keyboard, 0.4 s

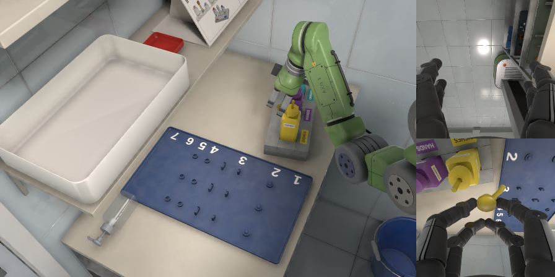R 147 813 794, -23 97 10, -41 0 -91, 25, tips 19 -19 147, 18 22 147, -18 5 146, -18 -7 146. L -259 830 109, 0 100 0, 51 0 86, 126, tips 18 74 147, 18 -74 147, -18 -74 147, -18 74 147. Base. Camera 1873, -5 77 64, 100 7 0

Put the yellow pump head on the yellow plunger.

R> d11 r12 w6 q16 x14
